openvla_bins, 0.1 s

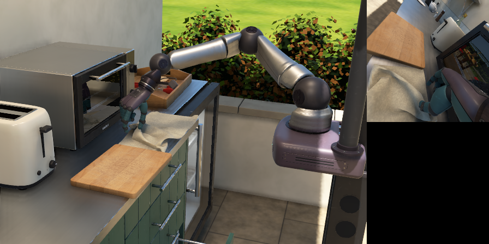R -171 19 1599, -10 92 38, -71 20 -67, 28, tips 15 17 124, 15 77 125, 6 43 74, -10 40 66, -21 39 59. Camera 1535, 3 -94 -35

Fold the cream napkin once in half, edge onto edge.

127 132 130 128 128 128 74 128 128 128 128 128 128 128 128 128 128 128 128 128 128 128
